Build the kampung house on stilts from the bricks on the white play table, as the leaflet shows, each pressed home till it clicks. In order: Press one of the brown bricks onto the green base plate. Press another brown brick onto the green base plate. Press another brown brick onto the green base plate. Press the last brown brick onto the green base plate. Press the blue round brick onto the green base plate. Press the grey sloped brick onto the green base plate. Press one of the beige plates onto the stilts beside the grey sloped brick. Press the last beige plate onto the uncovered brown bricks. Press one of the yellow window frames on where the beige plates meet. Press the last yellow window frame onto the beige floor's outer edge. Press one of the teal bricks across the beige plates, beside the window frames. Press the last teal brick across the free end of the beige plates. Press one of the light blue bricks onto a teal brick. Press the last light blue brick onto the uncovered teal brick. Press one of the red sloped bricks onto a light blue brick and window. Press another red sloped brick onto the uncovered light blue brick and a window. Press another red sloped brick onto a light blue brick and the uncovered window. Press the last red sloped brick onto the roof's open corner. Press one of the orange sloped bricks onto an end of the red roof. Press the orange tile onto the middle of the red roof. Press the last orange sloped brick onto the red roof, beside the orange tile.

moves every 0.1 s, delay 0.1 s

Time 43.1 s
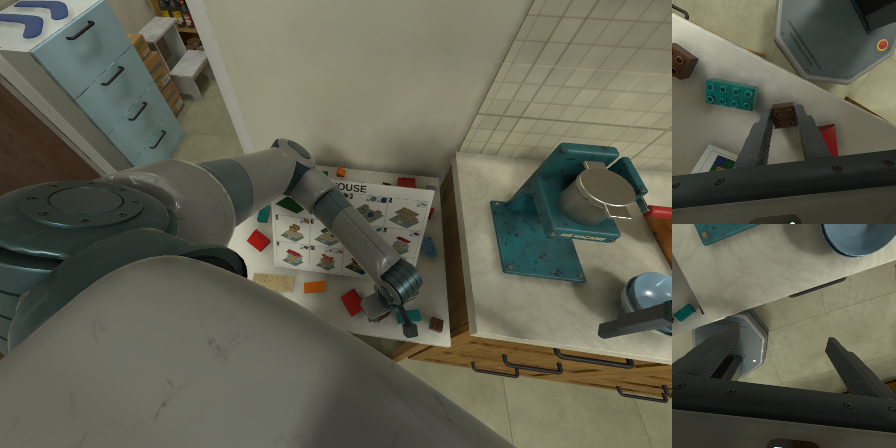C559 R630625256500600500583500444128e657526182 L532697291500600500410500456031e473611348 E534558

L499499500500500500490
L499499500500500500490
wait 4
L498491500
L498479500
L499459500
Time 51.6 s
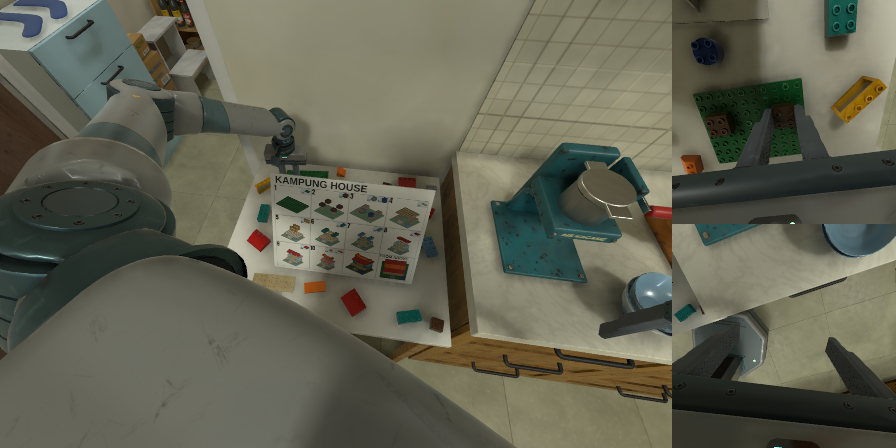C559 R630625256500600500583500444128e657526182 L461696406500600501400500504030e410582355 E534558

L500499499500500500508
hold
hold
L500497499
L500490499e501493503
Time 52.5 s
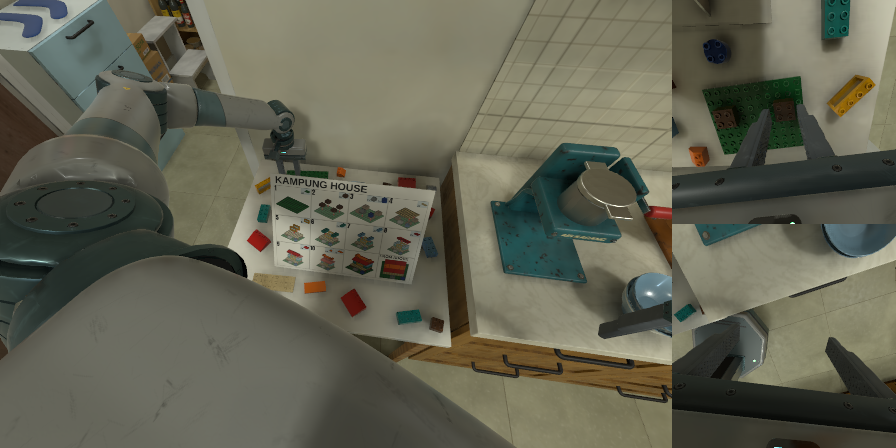C559 R630625256500600500583500444128e657526181 L461687406500600501400500502038e408578355 E534558

L499424499500492500503
L500422499500491500500
L500422499499491500500
L500422499499490500500e489471498
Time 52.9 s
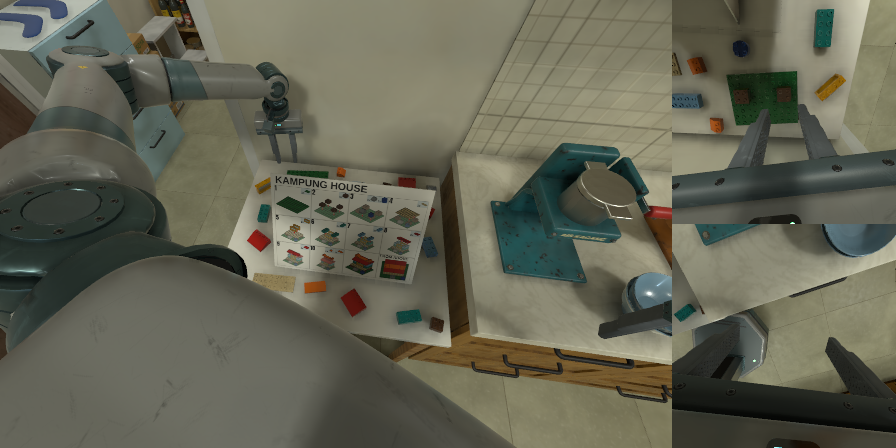C559 R630625256500600500583500444128e657526182 L461661406500600501400500493041e400567354 E534558

L500423498499490500504
L502423494500489500500
L507428486499489500500
L515441470499489500500
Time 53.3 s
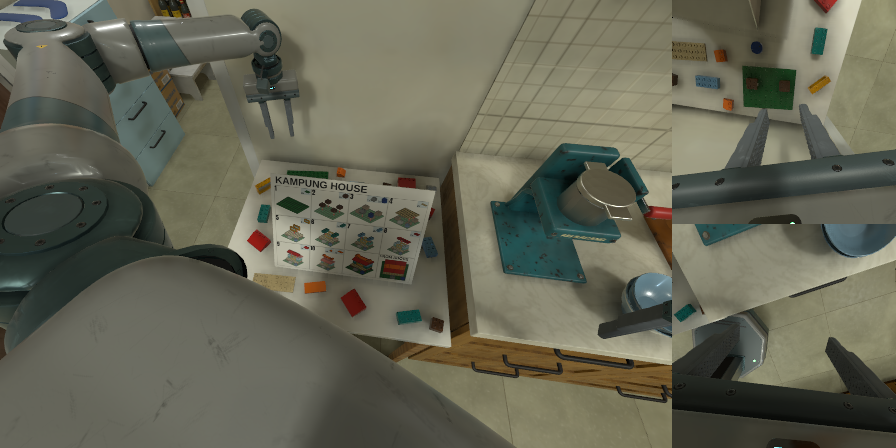C559 R630625256500600500583500444128e657526182 L462635405500600501402500480045e395558352 E534558

L525458454499488500500
L531479440499488501500
L535494433499487501503e507499505
L537504431499487500500e510502507
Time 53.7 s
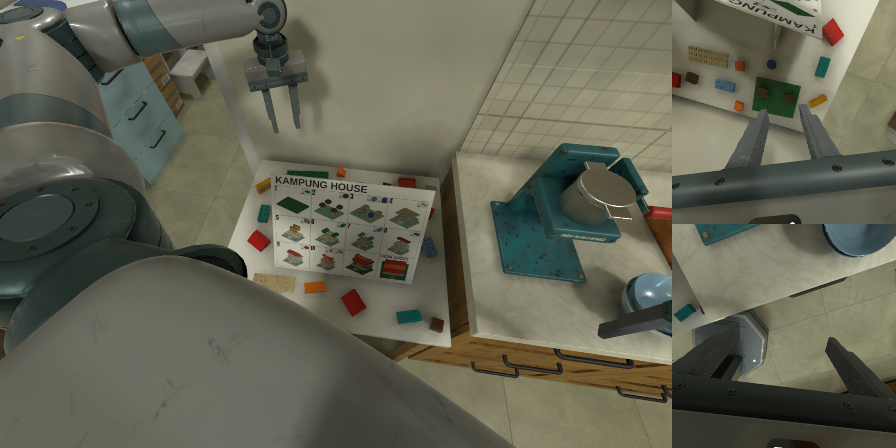C559 R630625256500600500583500444128e658526182 L470621390500600501406500466045e393554352 E534558

L537507430499487500500e515505510
L538507430499487499500e521507513
L538508430499487500500e528509517
L539510431499487499500e538509520
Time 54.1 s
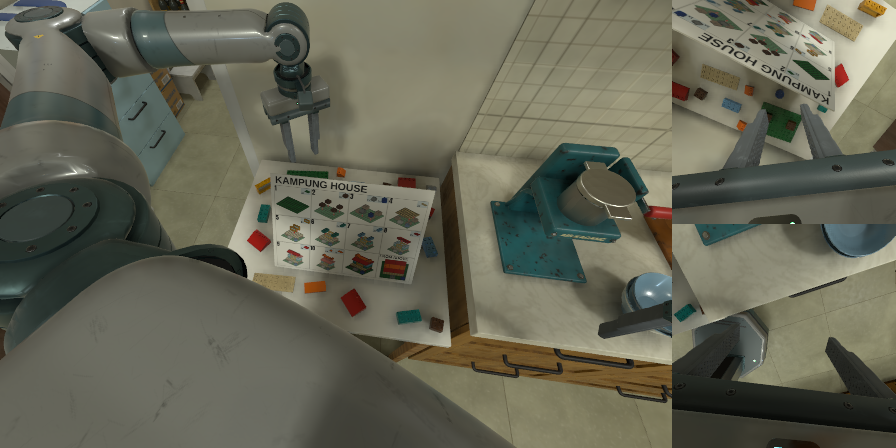C559 R630625256500600500583500444128e657526182 L483623366500600501412500452048e398555354 E534558

L540513432499487500500e546513523
L543518436499487500500
L546523441499487500500
L548530446498486499500
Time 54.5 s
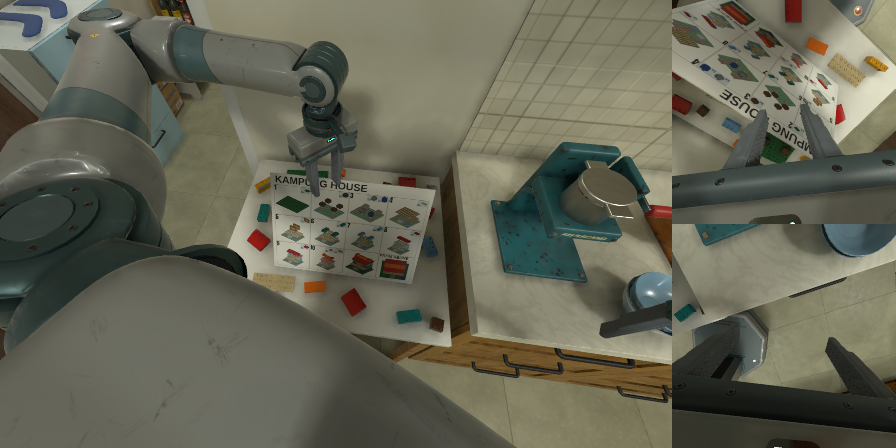C559 R630624256500600500583500444128e657526182 L499628341499600501422500437048e418560364 E534558

L550535451499486499500
L551538455499487499500
L551539457499487499500
L551539458499487499500
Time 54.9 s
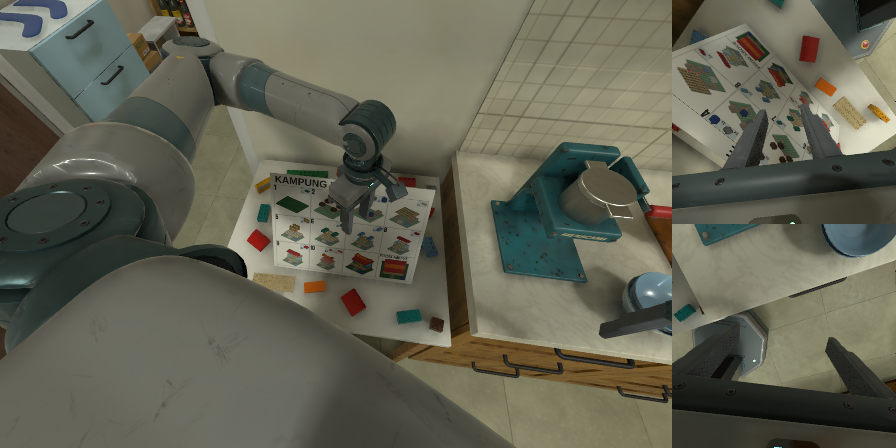C559 R630624256500600500583500444128e657526182 L515639327499600500432500426048e438570367 E534558

L551539458500488499500
L551540458500488499500
L551539459500489499500
L550540459500489499500
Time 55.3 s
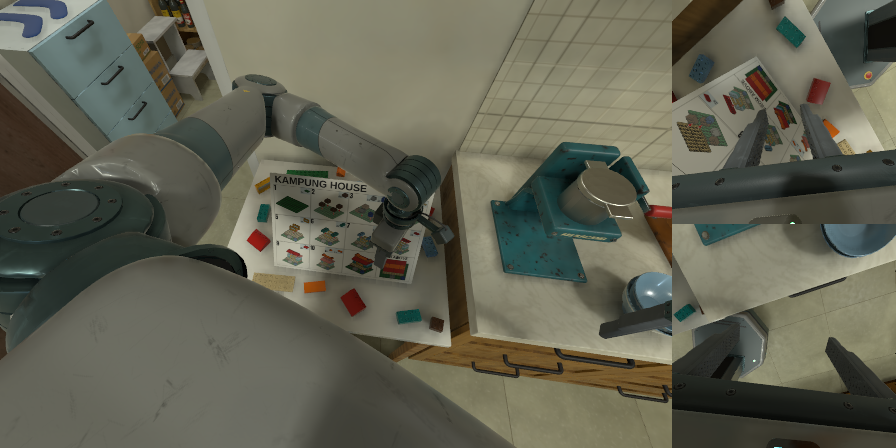C559 R630624256500600500583500444128e657526182 L533653313499600500444500417048e462585364 E534558

L550539459500490499500
L550540459500490499500
L550539459500490499500
L550541460500491499500e549529460
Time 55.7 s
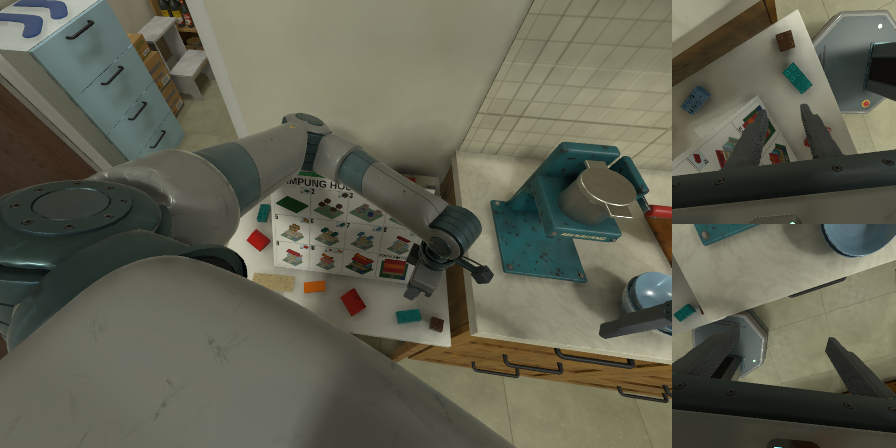C559 R630624256500600500583500444128e657526182 L553670297499600500457499410048e488602350 E534558

L547541462500492499500e545526459
L539542469501493499500
L529540477501495498500
L517533487500497498500
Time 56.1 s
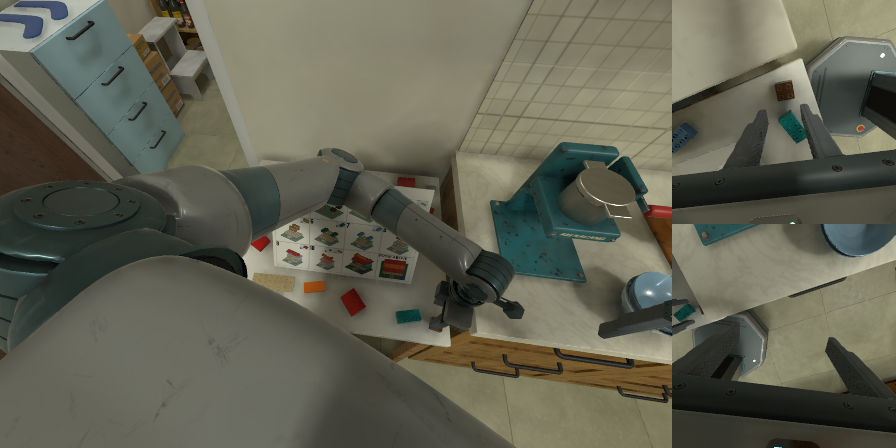C559 R630625256500600500583500444128e656526182 L567683286499600500464500407048e500609340 E534558

L507523495500498499500
L501513499500499499500
hold
hold
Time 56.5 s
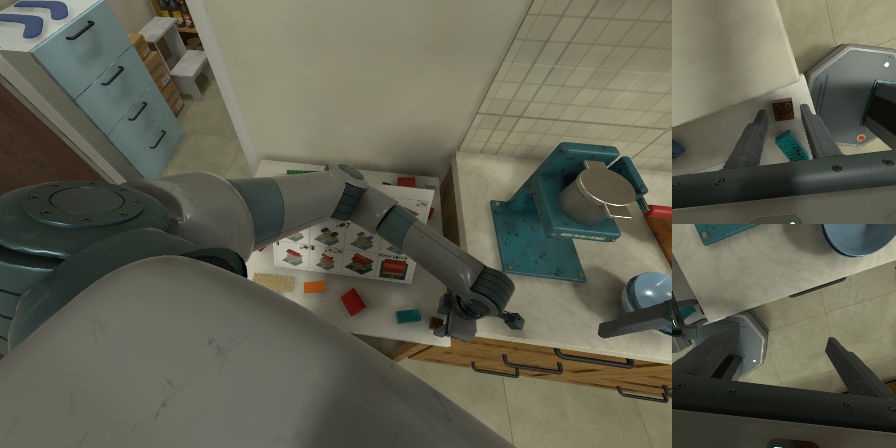C559 R630625257500600500583500444128e657526182 L570691283500600500467500406048e503614333 E534558

hold
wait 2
L498499501
hold
hold
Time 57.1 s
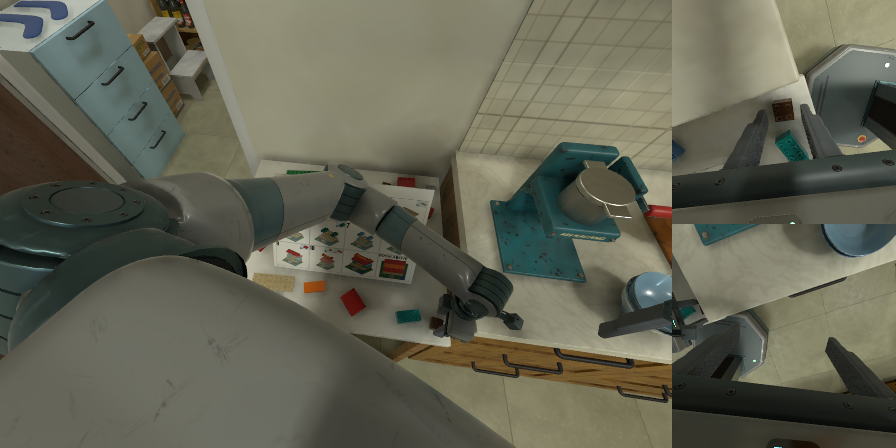C559 R630625257500600500583500444128e657526182 L570691283500600500466500406048e502614334 E534558

hold
L499504500
L499510500
L499514500
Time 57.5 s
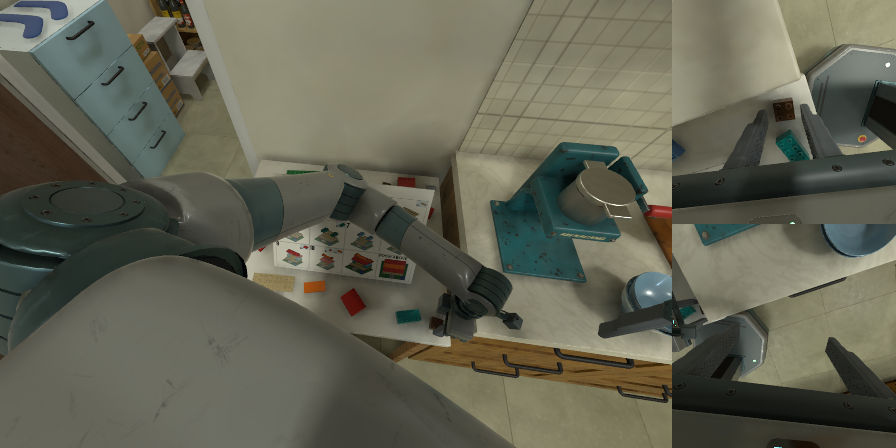C559 R630625257500600500583500444128e657526182 L570693284500600500466500406048e502614333 E534558

L499513500
L499510500
L498507500
hold
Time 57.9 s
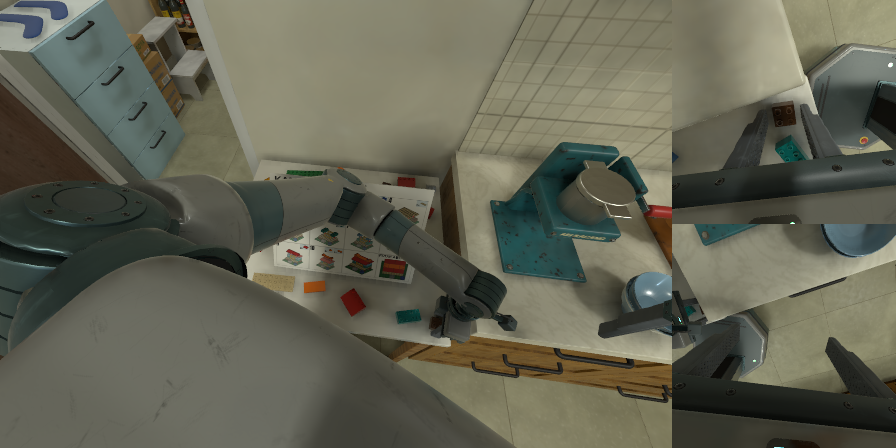C559 R630625257500600500583500444128e657526182 L570696284500600500467500406048e501616332 E534558

L499501500
hold
L499499499500499500460
L499499499500499500460
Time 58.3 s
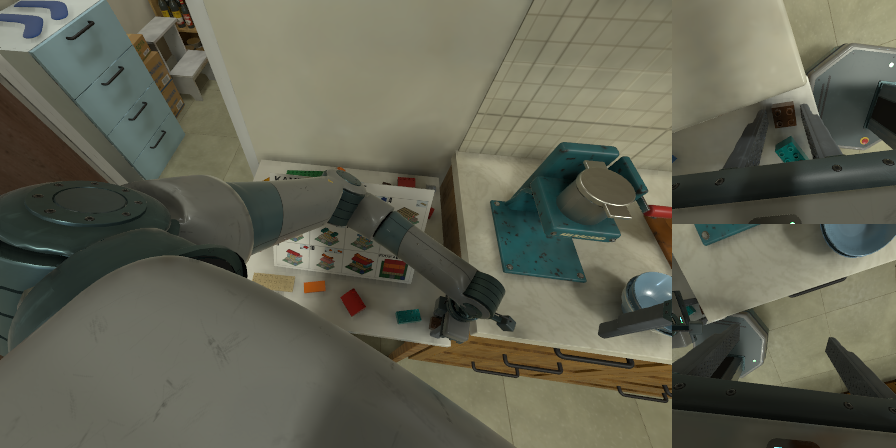C559 R630625257500600500583500444128e657526182 L570697284500600500466500406048e501616332 E534558

L499499499500500500466
L499499500
hold
hold
L499490500500499500500
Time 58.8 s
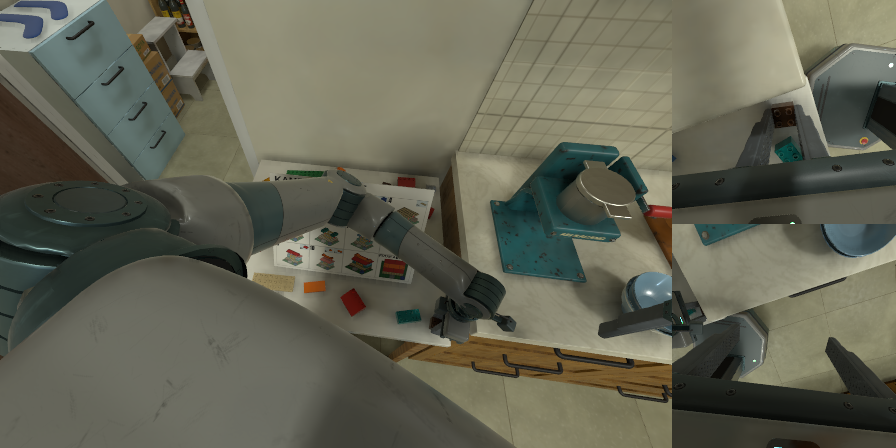C559 R630625257500600500583500444128e657526182 L570697284500600500467500406030e501616332 E534558

L499479500500498500500
L499459501500496500500
L499444504500493500500e506478516
L500435516500490500500e504471522
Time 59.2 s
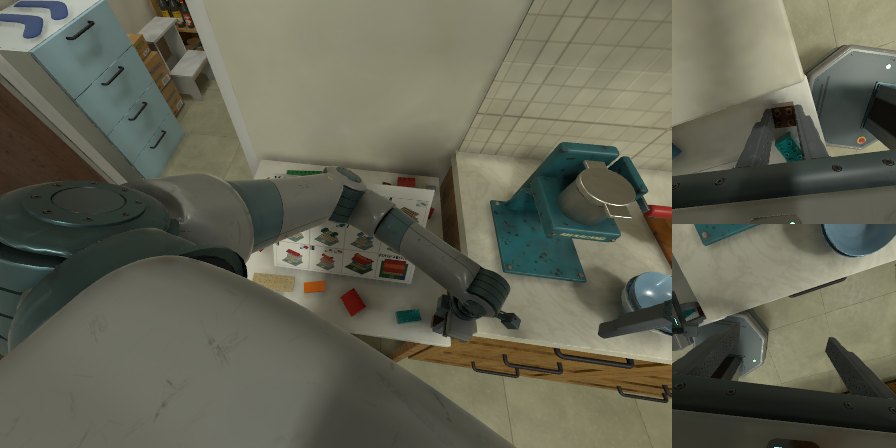C559 R630625257500600500583500444128e657526182 L570691284500600500469500405030e501615333 E534558

L500437530500488500500
L501450549500487501500
L502465562500487501500
L503479572500486501500
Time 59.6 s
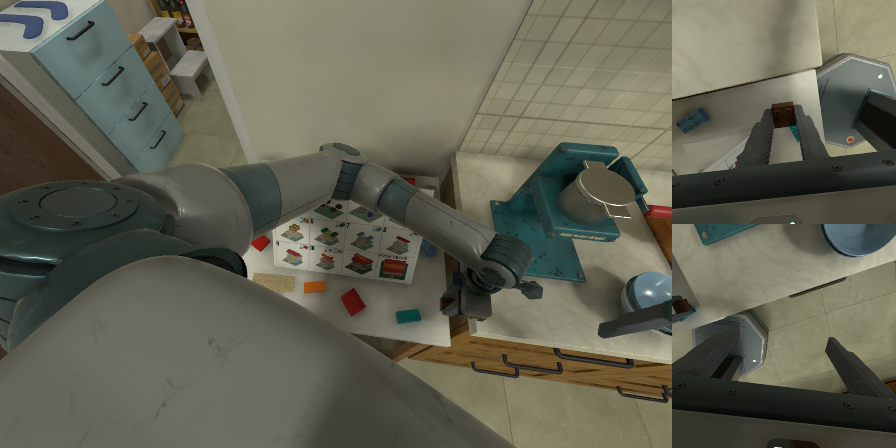C559 R630625257500600500583500444128e657526182 L571670293501600500481500402030e501605342 E534558

L503486575500485500500
L503489576500484499500
L503489577501483499500
L504489577501482500500
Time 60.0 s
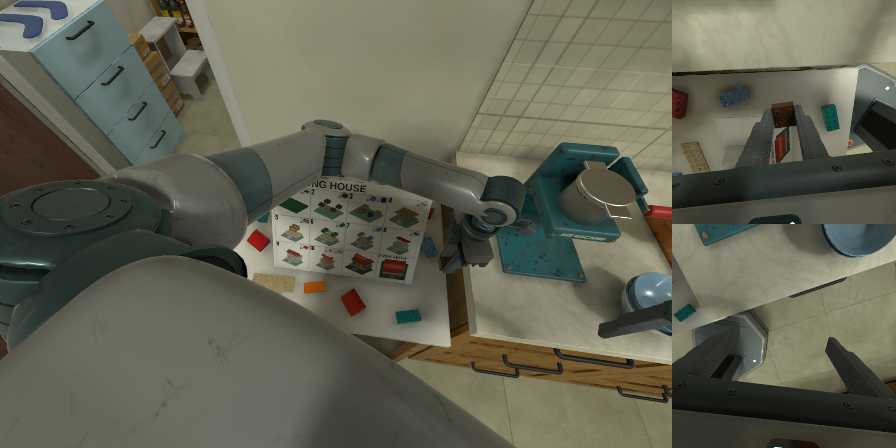C559 R630625256500600500583500444128e657526182 L572664318500600499499499400030e493598350 E534558

L504490577501482500500
L504490576501482500500e496481511
L502490576501482499500
L500489576501481499500
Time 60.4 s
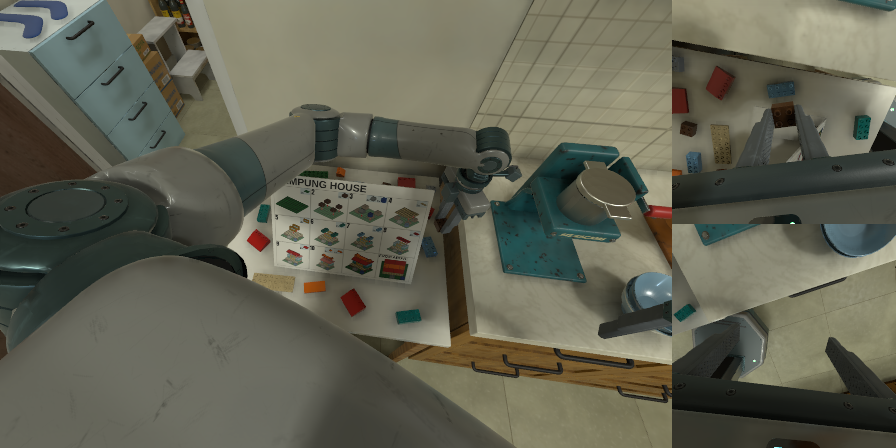C559 R630625256500600500583500444128e657526182 L574660348499600499524500403030e489590356 E534558

L494490575501481499500
L480492570501480500500
L464494563501480500500
L446497551501480500500e458496514
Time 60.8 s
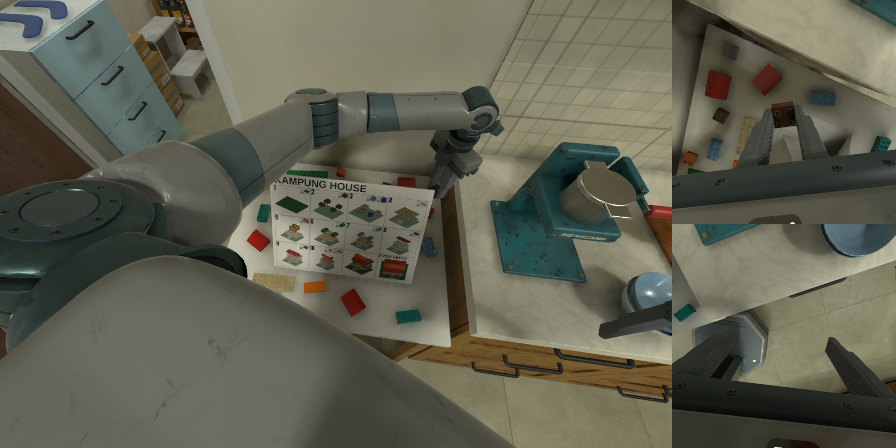C559 R630625256500600500583500444128e656526182 L571657374500600499546500411030e486586359 E534558

L435499540501480500500e446499514
L429501531500480500500e439501512
L427502528500481500500e439501509
L427502527500481500500
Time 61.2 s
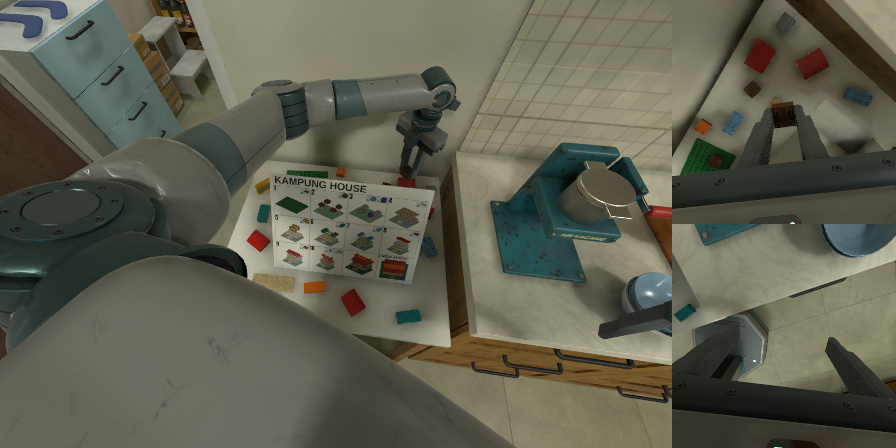C559 R630625256500600500583500444128e657526181 L552657387500600500564500423030e470586362 E534558

L427502527500481500500
L427502526499481500500
L427501527499481500500
L426502527499481501500
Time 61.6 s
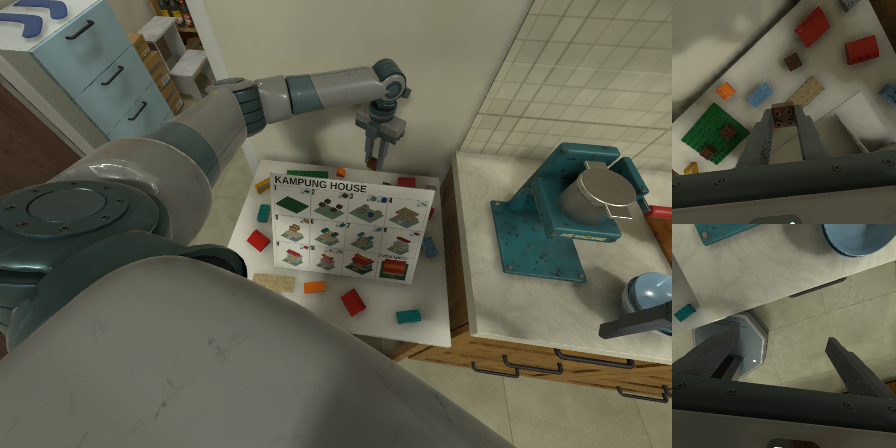C559 R630625256500600500583500444128e657526181 L527658397500600500580500440030e448586364 E534558

L427502527500482501500e452491495
L427502527500483501500
L428501527501483500500
L427501527500484500500
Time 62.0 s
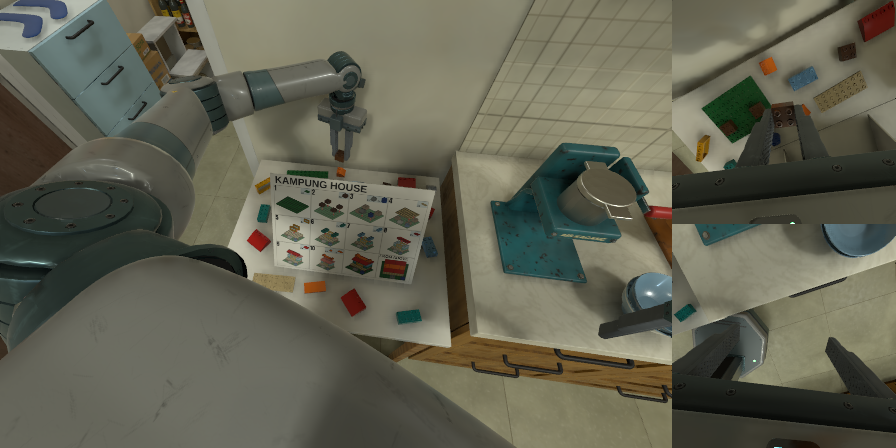C559 R630625256500600500583500444128e657526181 L502659407500600499591500459030e430583362 E534558

L427503526500484500500
L430509526500486500500
L434520524501486500500
L448538519501487501500
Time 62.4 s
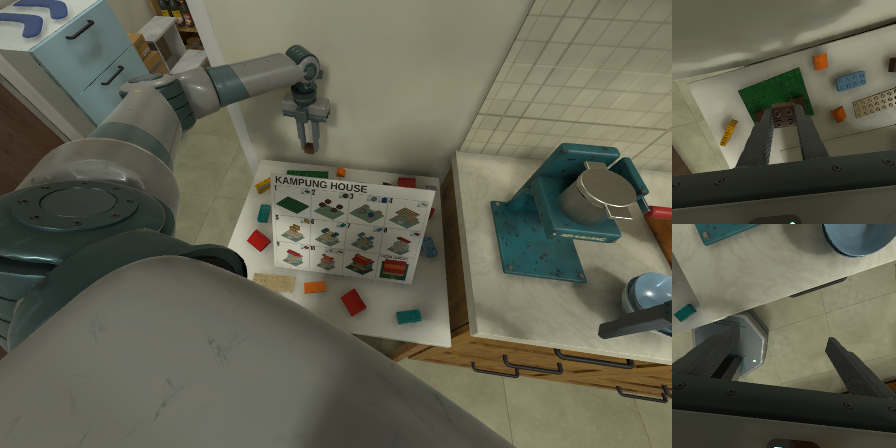C559 R630625256500600500583500444128e657526182 L477661416500600499597500477030e416581358 E534558

L463553513501488500500e503517496
L481559506500490500500
L492554503501492500500
L498541500
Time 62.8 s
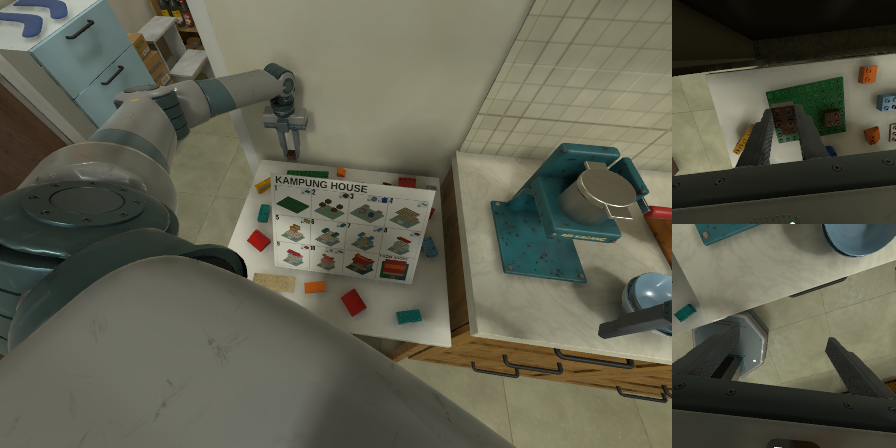C559 R630625256500600500583500444128e658526182 L462677422501600499600499492030e414585356 E534558

L500527499501497501500
L500513498
hold
hold
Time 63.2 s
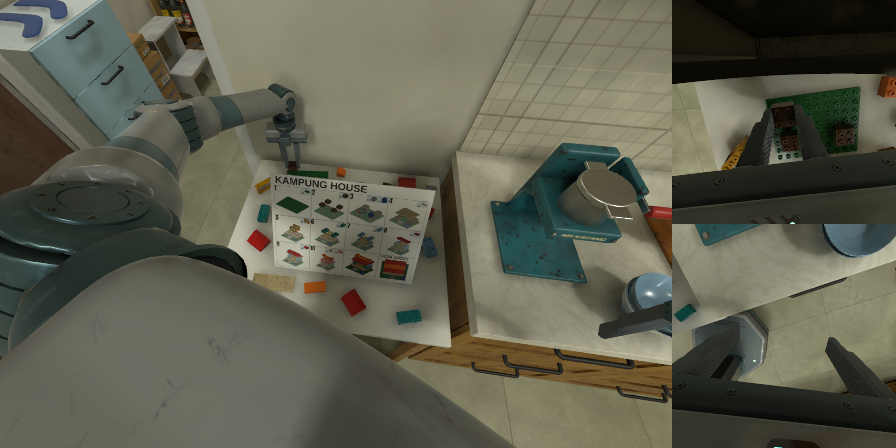C559 R630625256500600500583500444128e657526181 L461689422500600499600500497030e418591355 E534558

hold
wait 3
L501498498
hold
hold
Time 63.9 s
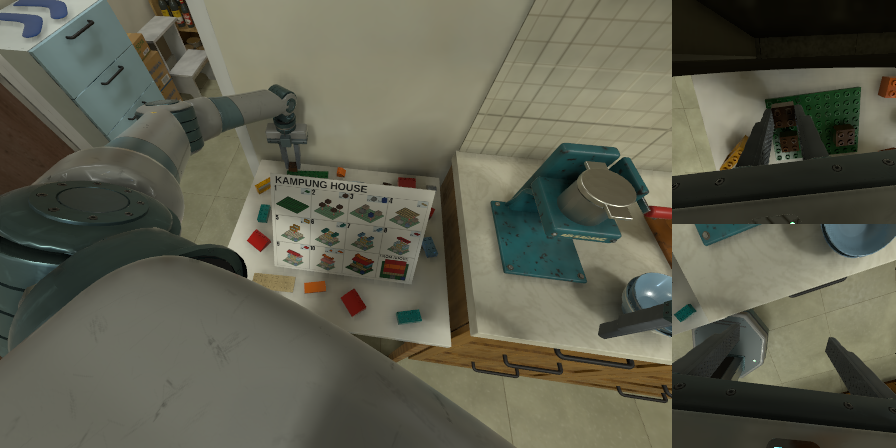C559 R630625256500600500583500444128e657526182 L462689422500600499600500497030e419591355 E534558

hold
L500507499
L500515500500501500500
L500517499
L500512499
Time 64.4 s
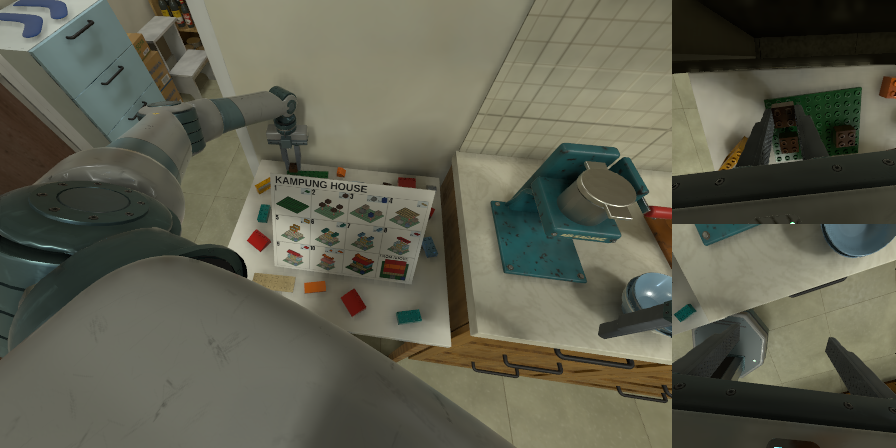C559 R630625256500600500583500444128e657526182 L462691422500600499600500497030e420592355 E534558

L499507499
L499504499
L498502499
L498500500
